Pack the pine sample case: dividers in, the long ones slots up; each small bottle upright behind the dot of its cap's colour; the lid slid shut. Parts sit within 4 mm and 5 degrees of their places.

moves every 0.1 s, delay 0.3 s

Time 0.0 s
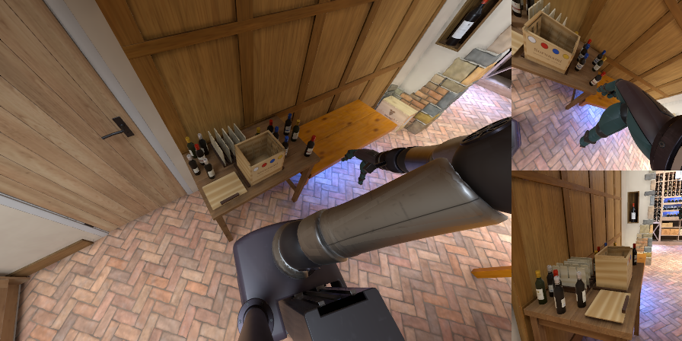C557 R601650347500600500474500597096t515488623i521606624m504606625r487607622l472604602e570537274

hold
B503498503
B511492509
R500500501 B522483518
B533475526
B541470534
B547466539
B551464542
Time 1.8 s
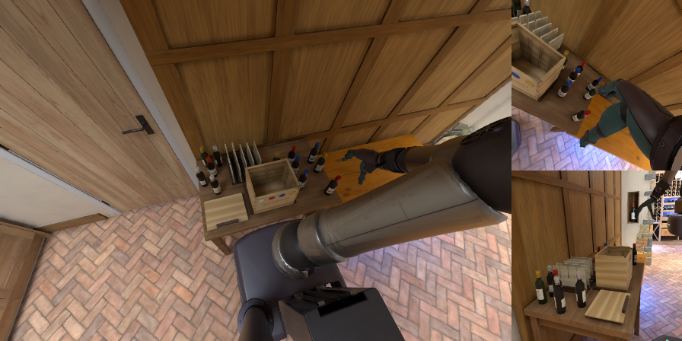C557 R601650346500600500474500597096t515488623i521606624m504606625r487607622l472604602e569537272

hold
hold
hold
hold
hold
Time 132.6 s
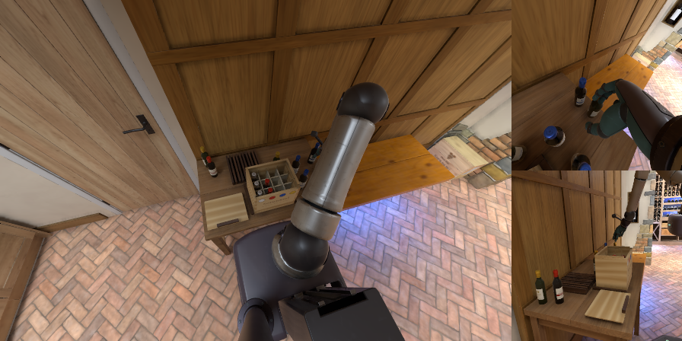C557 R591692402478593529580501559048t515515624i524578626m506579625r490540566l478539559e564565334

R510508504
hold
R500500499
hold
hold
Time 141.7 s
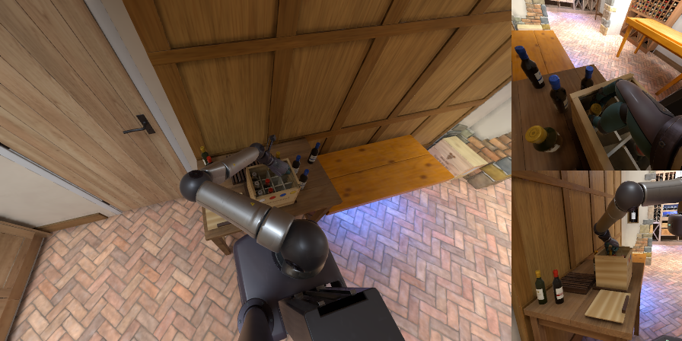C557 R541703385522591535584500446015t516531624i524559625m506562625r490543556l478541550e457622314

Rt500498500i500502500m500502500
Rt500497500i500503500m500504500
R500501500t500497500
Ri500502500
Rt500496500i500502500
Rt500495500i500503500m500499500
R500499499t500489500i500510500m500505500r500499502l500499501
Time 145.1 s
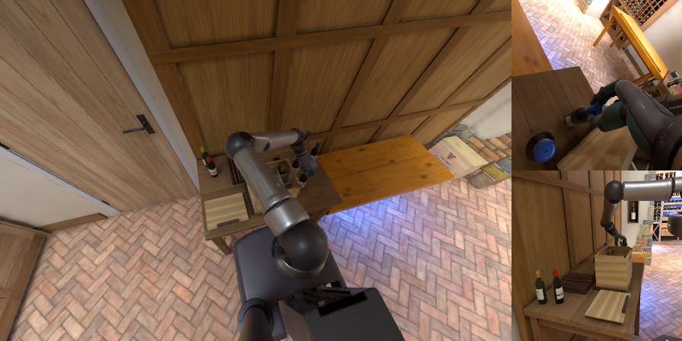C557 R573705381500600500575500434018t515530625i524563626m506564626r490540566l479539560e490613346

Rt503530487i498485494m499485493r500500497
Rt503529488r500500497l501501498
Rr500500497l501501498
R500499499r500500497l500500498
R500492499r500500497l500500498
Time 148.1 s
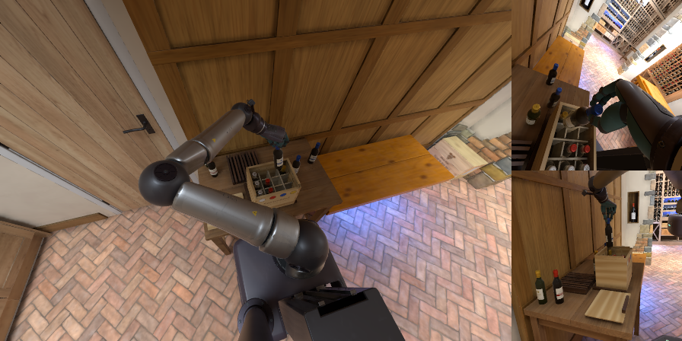C557 R526648379517598504599483500015t515532624i525561625m506562625r490542556l478542551e455584295

hold
hold
R502509500
R502520501
R501531501
R500534502
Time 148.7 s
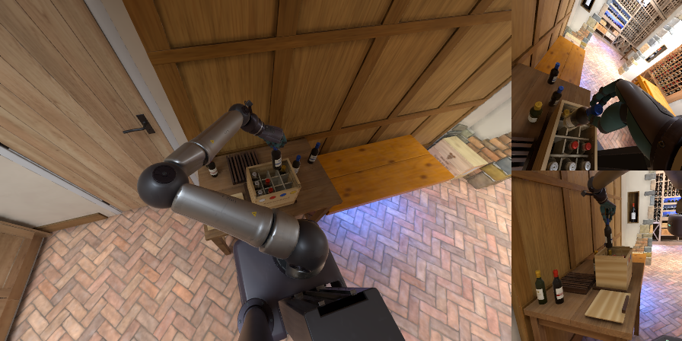C557 R525648379517599505599483501015t515532624i525561625m506562625r490542556l478542551e454584294

R498532503
R497527504
R495520503
R493514501
R493509499500500501500
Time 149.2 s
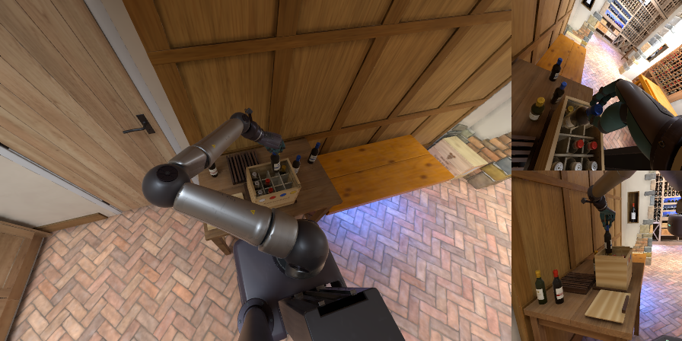C557 R525659380517599505599483501015t515532624i525561625m506562625r490542556l478542551e453590297

R495506498499500502500
R504505500499500506500
R513504502498500509500
R514502503498501509500
hold
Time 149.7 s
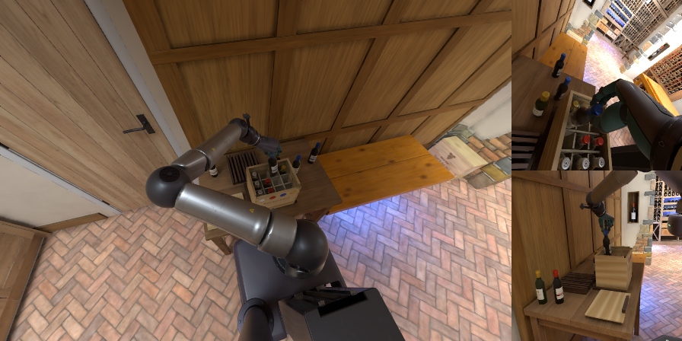C557 R522666381516599504599484501015t515532624i525561625m506562625r490542556l478542551e453593298

hold
hold
hold
R502498499
hold
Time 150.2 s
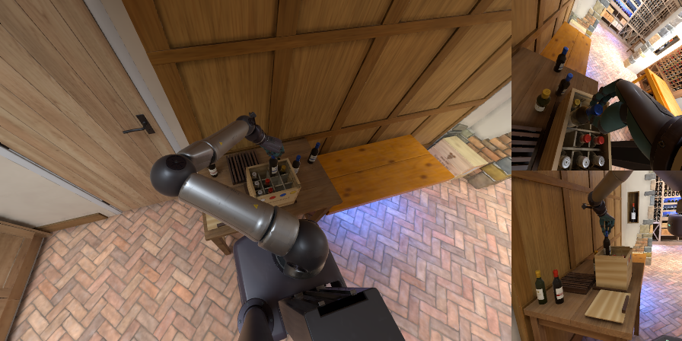C557 R524667382507600502600493500015t515532624i525561625m506562625r490542556l478542551e456588303

hold
hold
R502499499
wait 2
R506510499499499502500
R510522499499499505500
R512538499498499506500e506511521
R511550499498500506500
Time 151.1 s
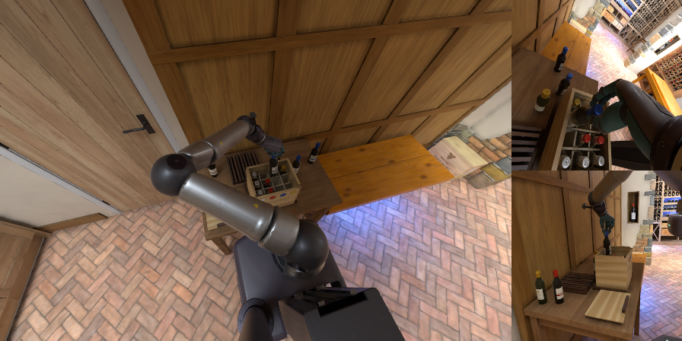C557 R525667382507600502600493500015t515532624i525561625m506562625r490542556l478542551e456588303

R508557499i496484494r500501500
R505560499
R503557499
R502551499
R501539499
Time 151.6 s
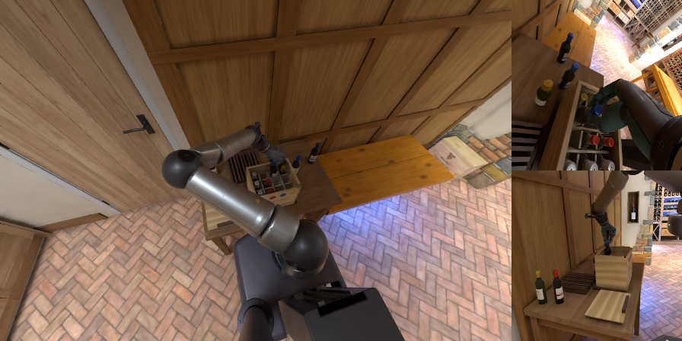C557 R528685382501600500600499501015t515532624i524561625m506562625r490543556l478542551e458593310

R501528499
R501516499
hold
hold
hold
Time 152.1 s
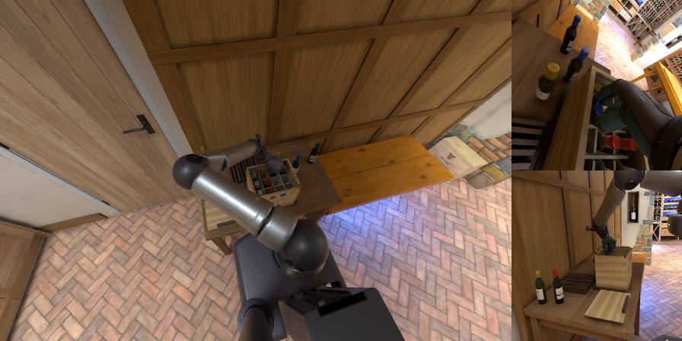C557 R528702382500600500600500501015t515532624i523561625m505562625r490543556l478542551e458604315

R500500499t502522492i498488496m500488495
Rt501508498i499496499m500496499
R500499499t500499500i500501500m500501500
Rt500497500i500503500m500503500
Rt500497500i500503500m500503500
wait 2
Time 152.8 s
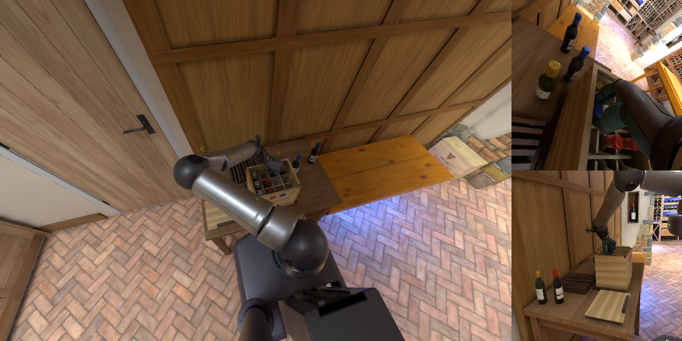C557 R528703382500600500600500501017t515530624i523562626m505562626r490543556l478542551e459605316

hold
hold
hold
R500500500
hold
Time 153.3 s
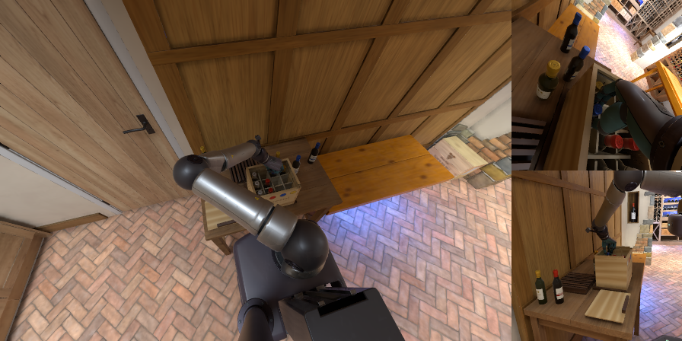C557 R528703382500600500600500501023t515527624i523566626m505565626r490543556l478542551e458605316

hold
hold
R501489498t500495500i500505499m500506500r500499502l500499501
R502477496t500488500i500514499m500513500r500497503l500499504
R503463493i500516499r500498506l500499503
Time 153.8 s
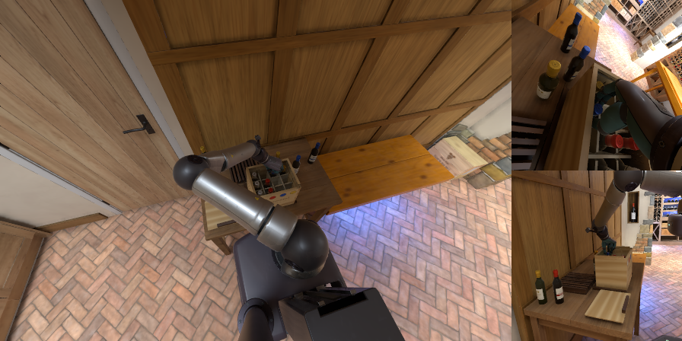C557 R527703382500600500600500501023t515527624i523566626m505565626r490543556l478542551e458605316

R501457492500499500500i500509500m501507500r500499505l501499505e497473485
R483463501501496500500i500501500e493480479
R463474510502491500500r500500502l500500503e489489474
R450484518504485501500r500500502l500500502e488494473
R446489520506480501500r500500502
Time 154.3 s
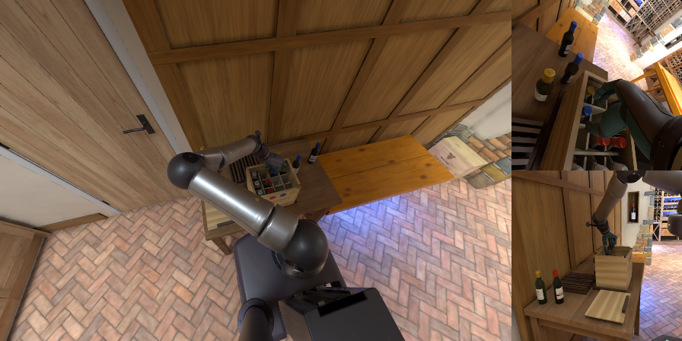C557 R527693380500600500600500501048t515516624i523581625m506578626r490541562l478540556e458599313

R448492520506477502500r500500502
R449493519507475502500i500499501r500500502l501500501
R449494519507474502500
R450495519507474503500
R449496519506474503500l500499501
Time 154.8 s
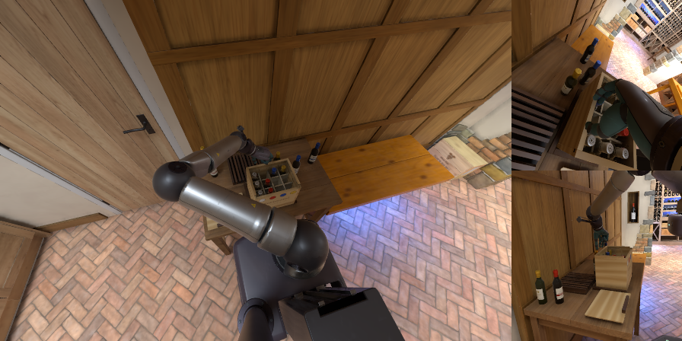C557 R509687387499600506597500524048t515515624i523579625m506578626r490540565l478540558e454595303

R450497520506474504500
R450499520506474504500
R450500520506474505500
R451501520505475505500
R451502520505475505500
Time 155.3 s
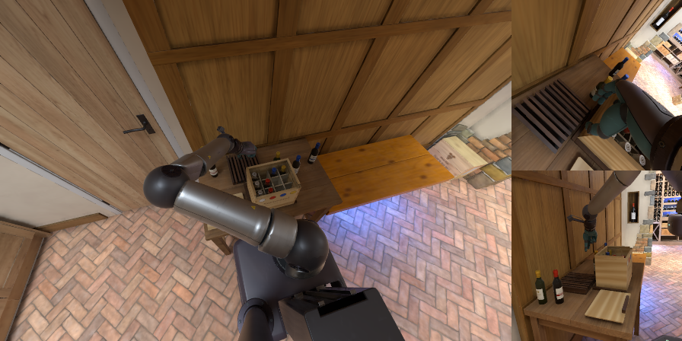C557 R488685396492599512583500556048t515515624i523578626m506578626r490540566l479539560e453591297

R450503520505474505500
R451505520504474506500
R451505521504474506500
R451506521503474507500
R451506521503474507500
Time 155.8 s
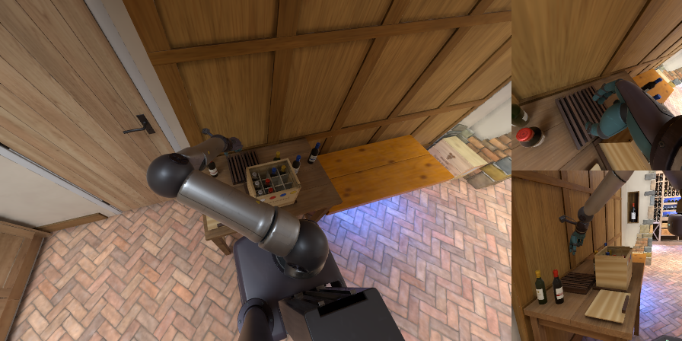C557 R467687404481597514558500581048t515515624i523578626m506578626r490540566l479539560e456585301

R451507521503474507500
R451507521503474507500
R450507522502475508500
R449507523501476508500
R449507523501478507500
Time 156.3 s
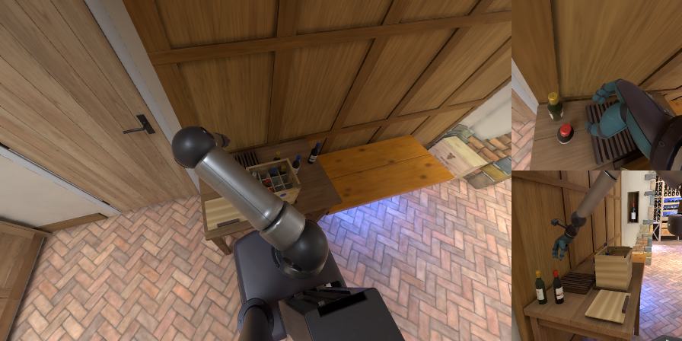C557 R447690412469595508526500597048t515515624i523578626m506578626r490540566l479539560e468580316

R456511520500483505500
R467515515500489504500
R480513508
hold
R498503501500499501500
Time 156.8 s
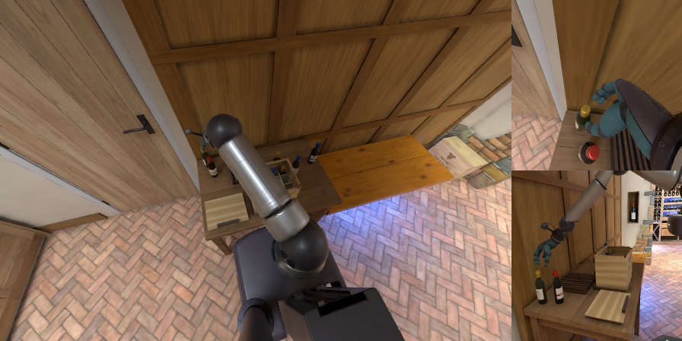C557 R427694420461592499496500600048t515515624i523578626m506578626r490540566l479539560e482586335

hold
hold
R501500499
R501501499t500506501i500493500m500493500
R502511499t500512501i500487500m500487500
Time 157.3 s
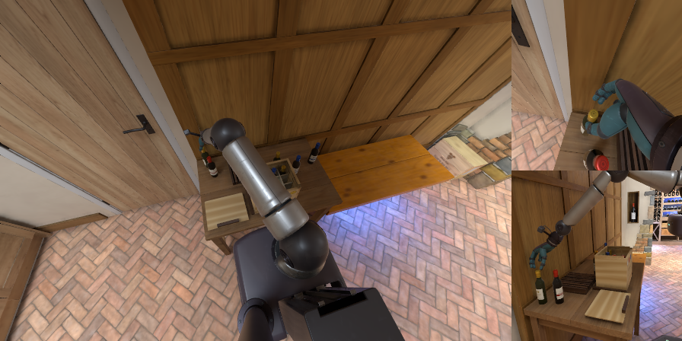C557 R423697422459591497493500600048t515515624i523578626m506578626r490540566l479539560e484593339

R503523499t500512500i500487499m500487499
R503528499t500512499i500487499m500487499
R502526499t500510500i500494500m500494500
R501516499500500500500t499500500i500496500m500502500
Rt500509497i499496498m499496498r500500499l500500499
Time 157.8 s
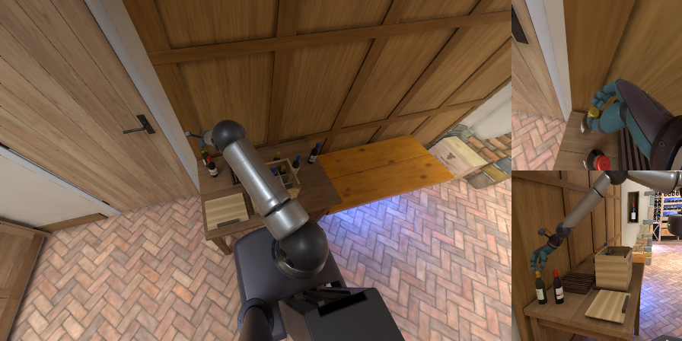C557 R423701422459591497493500600024t515526625i523565625m506565625r490540566l479539560e484595339

Rt502520492i498490496m499489495r500500497l501500497
R501501499t503525490i498489495m499486494
Rt503526490i498488496m500486494r500500497l501501497
Rt503526489i498487495m500485493r500500497l501501497
Rr500500497
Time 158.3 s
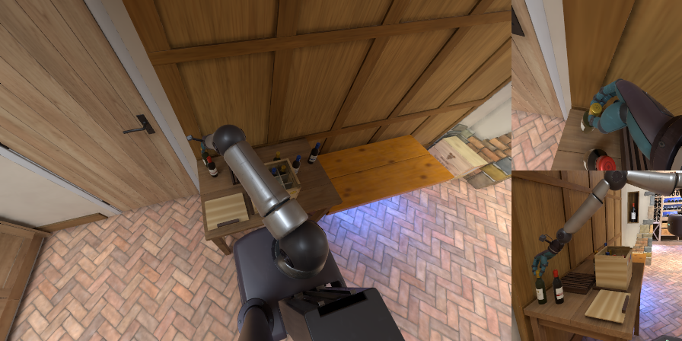C557 R423706422459591497493500600016t515531624i523561625m506563625r490540564l479539558e484600340

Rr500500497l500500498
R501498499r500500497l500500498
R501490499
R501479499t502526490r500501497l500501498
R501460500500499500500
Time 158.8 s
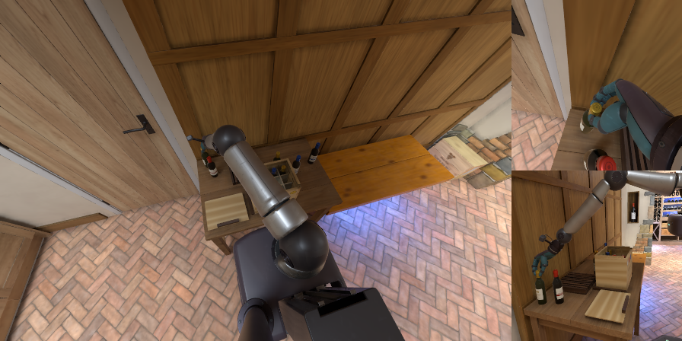C557 R423706422459591497493500600015t516531623i523561625m507563625r490540560l479540554e483600340

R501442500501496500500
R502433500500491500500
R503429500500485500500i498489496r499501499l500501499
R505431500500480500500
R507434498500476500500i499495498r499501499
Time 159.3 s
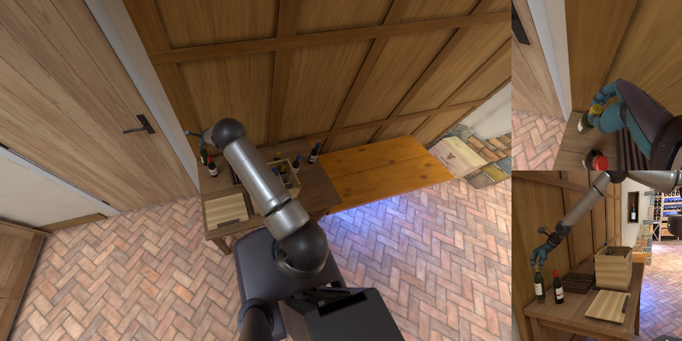C557 R424695422460592496491500600015t516531624i523560624m507563625r490541557l479541552e485593339

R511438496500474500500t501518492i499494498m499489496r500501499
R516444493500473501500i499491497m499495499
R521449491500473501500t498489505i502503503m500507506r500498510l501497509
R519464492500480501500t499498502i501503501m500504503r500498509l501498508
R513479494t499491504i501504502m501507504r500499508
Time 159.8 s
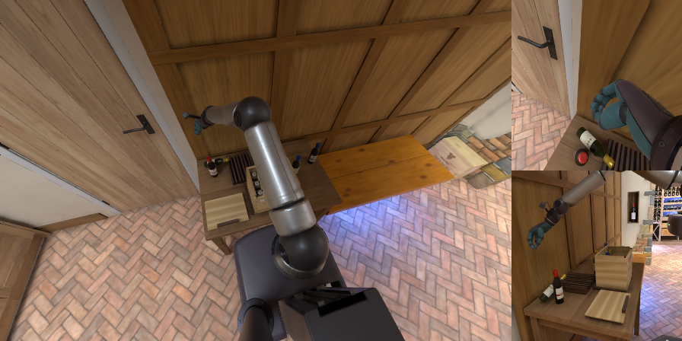C557 R425670421463592485464500593000t517546620i522555623m506551620r490542556l478542551e502579343

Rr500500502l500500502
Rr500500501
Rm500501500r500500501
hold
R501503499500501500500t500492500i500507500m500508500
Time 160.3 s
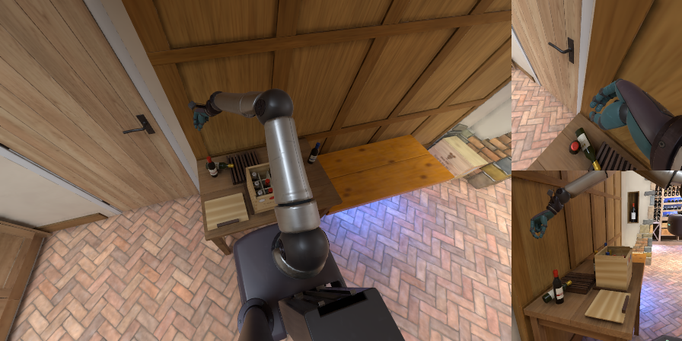C557 R430659419466592478445500584006t515537624i523558625m506558625r490540565l479539559e515575345

R501514498502504498500t500481500i500517500m500519500
R501527497503508495500t500482500i500518500
R500537496504514492500i500512500
R500541496505517490500
R500542494505519489500
R502538492506519488500
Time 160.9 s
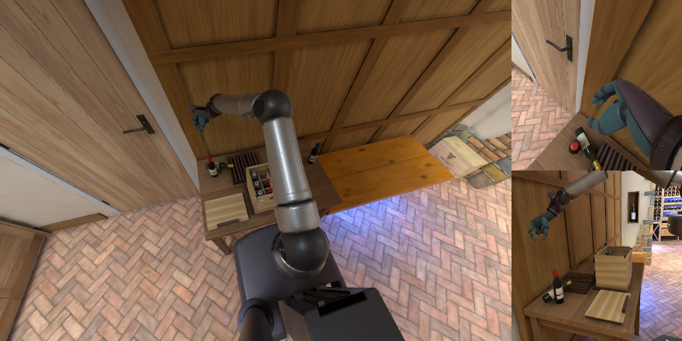C557 R430662418467592480448500585037t515521625i523573626m506574625r490540566l479539559e514575345

R504531487505518489500
R506524483504517489500
R508523477503517489500
R509525473503519488500
R509528472503520487500
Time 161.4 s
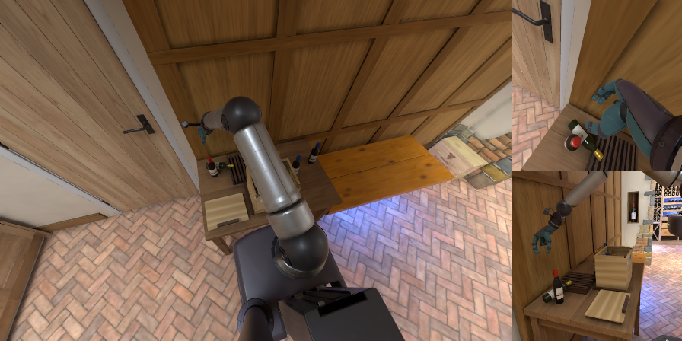C557 R431679416478597492470501595046t515516624i524577626m506577625r490540566l479539559e492575336

R508530473502520487500
R506530478502517489500
R505528483501513491500
R504520490
hold
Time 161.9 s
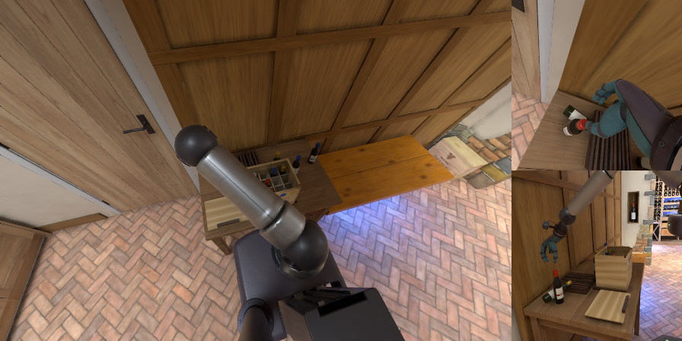C557 R434690407492600499494501600046t515516624i524577626m506577625r490540566l479539559e466582316

hold
hold
hold
R500509499t500504500i500497500m500498500
R500519499t500514500i500488500m500488500
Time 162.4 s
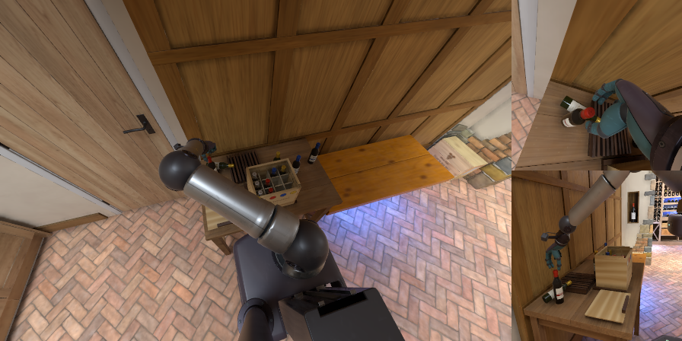C557 R436698403500600500506500600046t515516624i524577626m506577625r490540566l479539559e458592308

R500523499i500488500
R501521499t500512500i500487500m500488500
R501513499t500502499i500497499m500498499
Rt501510497i499494498m500495498r500500498l500500499
Rt502521492i499491496m499490495r500500497l500500497
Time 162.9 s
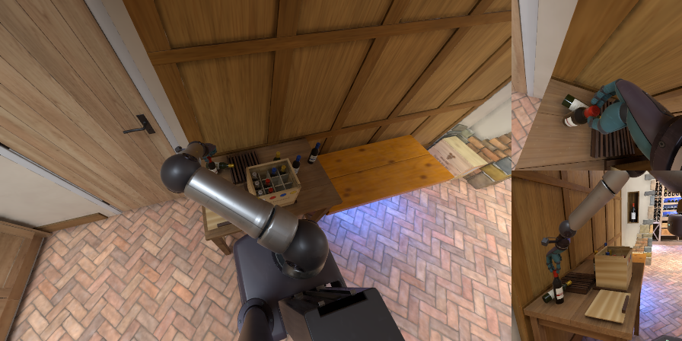C557 R435703403500600500506500600023t515528625i524566626m506566625r490540566l479539559e457595309

Rt502524491i498489496m499488495l501500497
Rt502519493i499491497m499490496r500500497
Rt501516495m500491497r500500497l501501498
R502500499t501518494m500490497l501501498
Rt502521492i498490497m500489496r500500497l500500498
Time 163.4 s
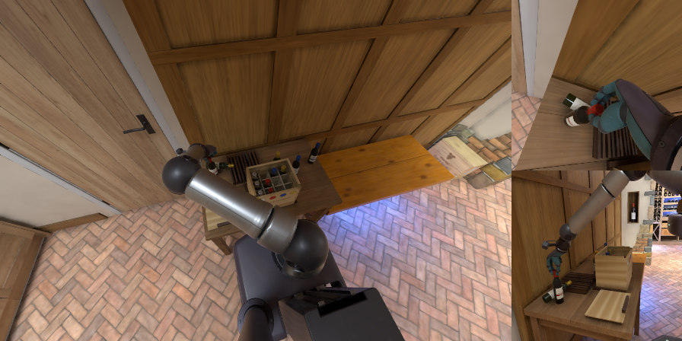C557 R435706403500600500506500600015t515533623i523562624m506564624r490540563l479539557e456598309

R502499499t502525489i498488496m500486494l500500498
R503491499r500501497l500500498
R505481498t502526489i498486496m500485494l500501498
R510464496501502500500t502523491i498488496m500486494r500501498
R517451494501505500500t502524490i497487496m499485494r500501498l500501499
R524444491502512500500t502526489i497487495l500501499
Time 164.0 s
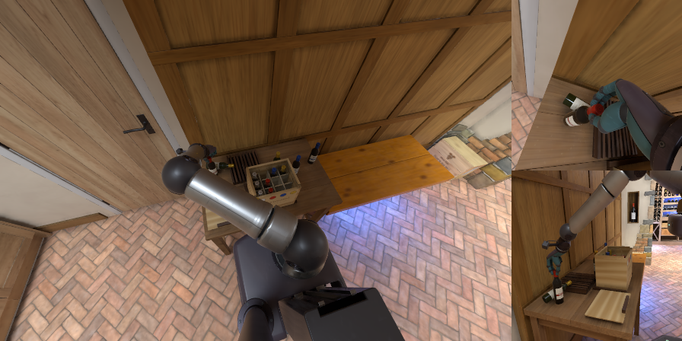C557 R435705403500600500506500600015t516533623i524562624m506564625r490540559l479540553e457598309

R530445489502518500500r499501499
R531448488502523500500r499501499
R531451488503525500500
R531453488503526500500
R530454488503526500500
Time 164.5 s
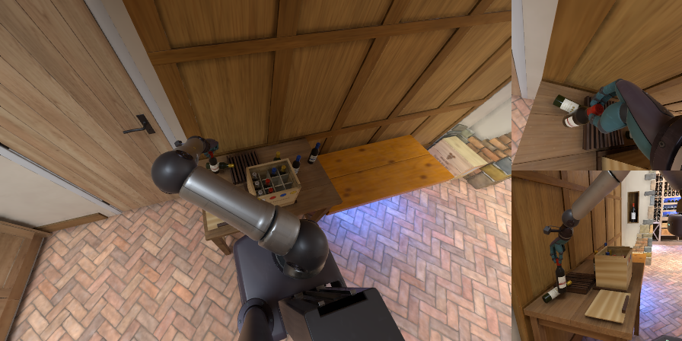C557 R442689401500600501516499599014t516533623i524561625m505564625r490542556l478541551e457585302

R531455488503526500500
R531456488503525499500
R533458487503525499500
R535459487503525498500
R538462486502526498500
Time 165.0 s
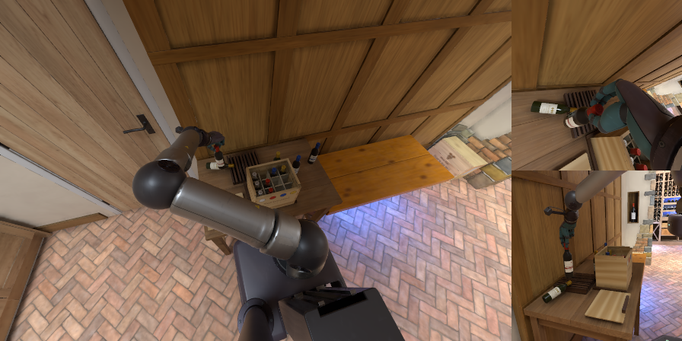C557 R453671397501600505548495588014t516533623i524561625m505564625r490542556l478541551e456579291

R540465485502525498500
R542469484502526498500
R544472484502525498500
R546477483502525498500
R547481483502525498500
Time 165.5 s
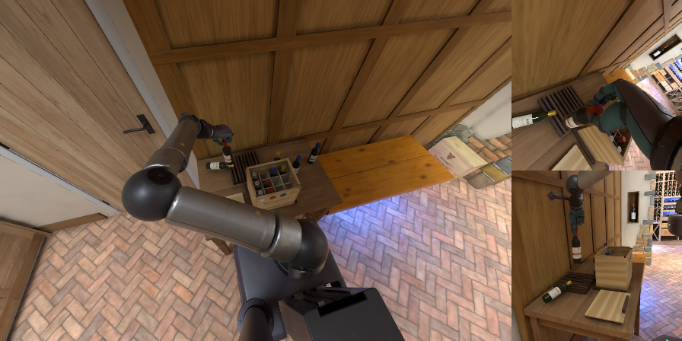C557 R467656392505600508575491566014t515533623i524561625m505564625r490542556l478541551e456576285

R549486482502526497500
R550489482502526497500
R552494481501526497500e497509508
R552498481501525497500
R551502481501522498500t501526489m500485493r500501500
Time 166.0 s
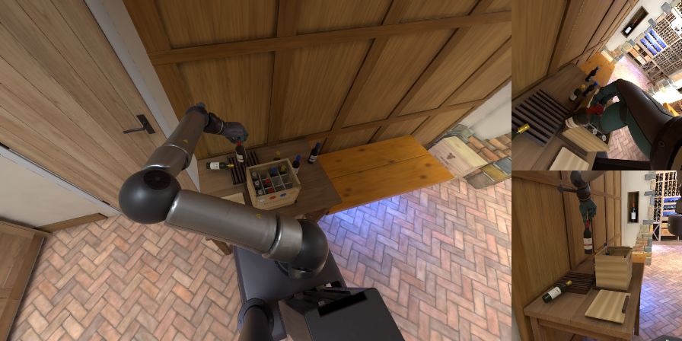C557 R484647385510599508592488537014t515533623i524561625m505564625r490542556l478541551e456574283

R548504482501518498500
R540504485
R530503489500507499500
R518502493
hold
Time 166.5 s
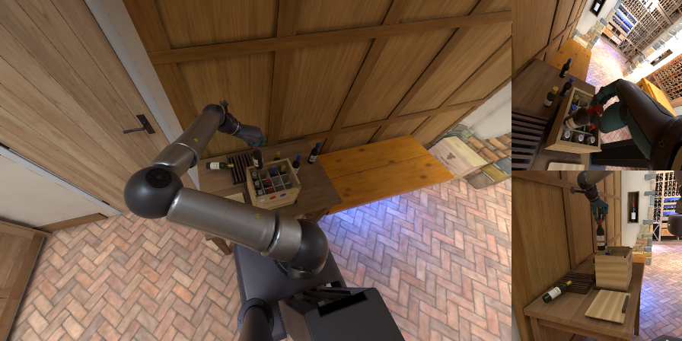C557 R504647378515599506599484505014t515533623i524561625m505564625r490543556l478541551e456577287

hold
hold
hold
hold
R503510501
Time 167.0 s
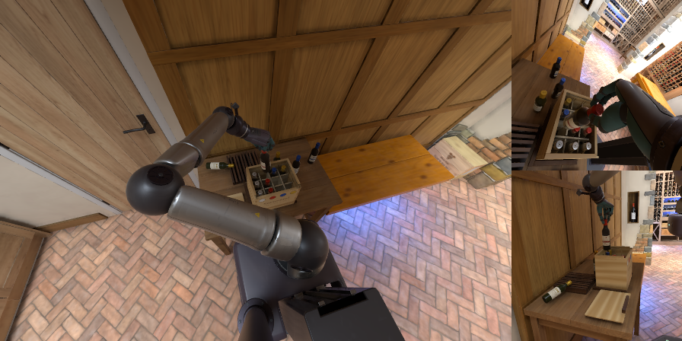C557 R511648376517599505599483499014t515533623i524561625m505564625r490543556l478541551e456577288

R503522503
R503532504
R501535504
R499532504
R497527504
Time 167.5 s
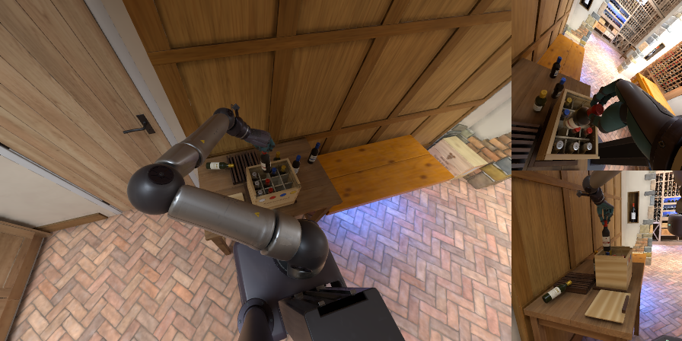C557 R512651376517598504599483499014t515533623i524561625m505564625r490543556l478541551e455578289

R494520503
R493514501
R493509499t502525490m500484492
R495507498500500502500
R503505499499499506500
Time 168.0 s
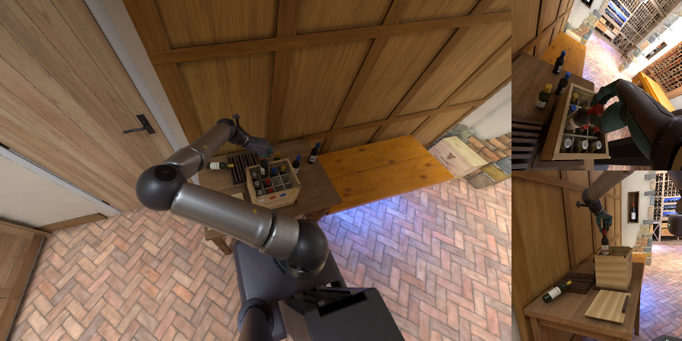C557 R511664378517598504599483499014t515533623i524561625m505564625r490543556l478541551e454585293

R511504501498499509500
R513502502498500509500
R510500501
hold
R502498499
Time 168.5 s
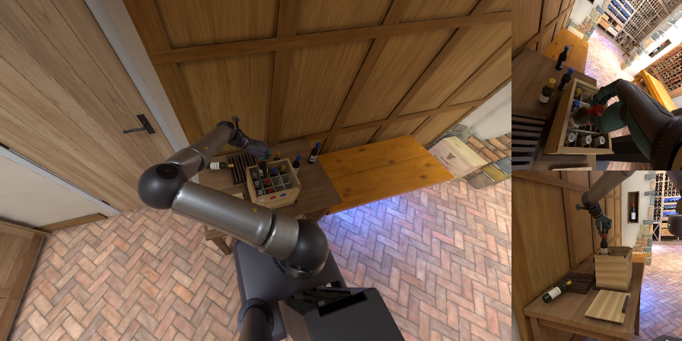C557 R510667378512599504599488500014t515533623i524561625m505564625r490543556l478541551e455585295

hold
hold
R506510499499500502500
R510522499498500504500
R512539499497500506500
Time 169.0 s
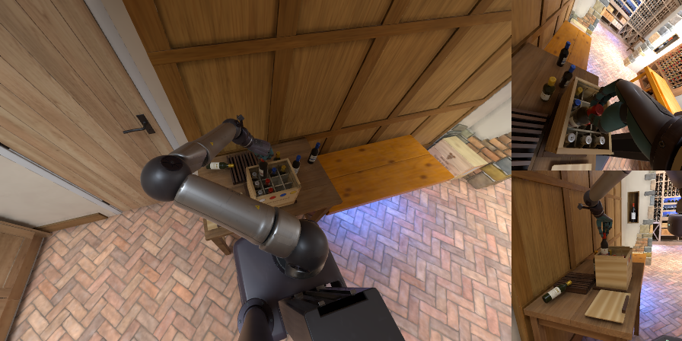C557 R512668378507600503600493500014t515533623i524561625m505564625r490543556l478541551e456582297

R510550499498499506500
R507558499
R504560498
R502556498500500501500
R502550498
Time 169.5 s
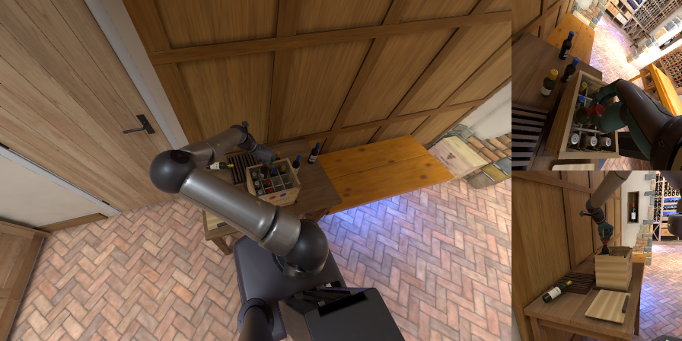C557 R514680378502600500600498501014t515533623i524561625m505564625r490543556l478541551e457584303

R501539499e498529511
R502528499e498523507
R502516499
hold
hold
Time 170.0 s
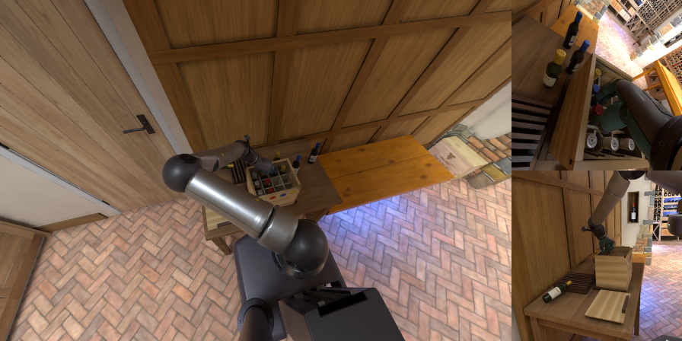C557 R515701378501600499600499501014t515533623i524561625m505564625r490543556l478541551e457597309

hold
R500503499t501520493i498491497m500488495
R499502498t500507498i499497499m500496498
Rt500499500i500501500m500501500
Rt500498500i500503500m500503500
hold
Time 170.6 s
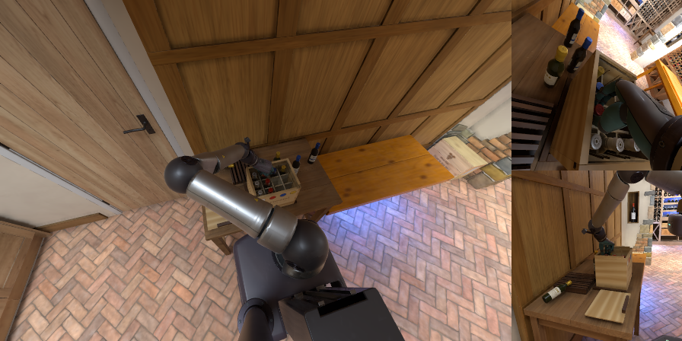C557 R515704379500600500600500501014t515533623i524561624m505564624r490543556l478541551e456600311

hold
hold
Rm500498500
R501497499t500492500i500507500m500504500r500499501l500499501
R502489498t500484500i500514500m500510500r500500503l501498503
R503477496t500486501i500512501m501511501r500498506l501498505
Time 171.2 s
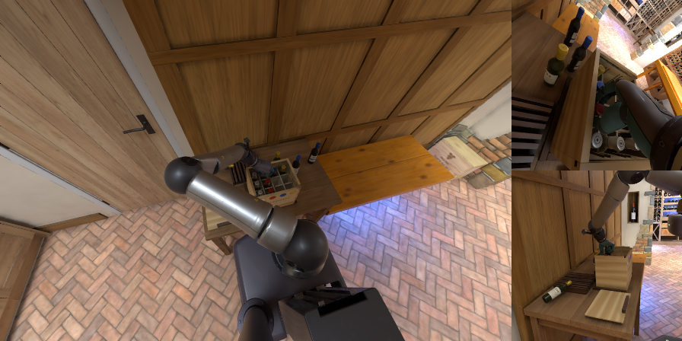C557 R514704378500600500600500501020t515530624i524564625m505567625r490543556l478541551e456600310

R503465494t500493501r500499503l500499503
R502457493r500497504l500500502
R494460499500498500500r500498504l500500502
R485466507501495501500
R476471515502489501500
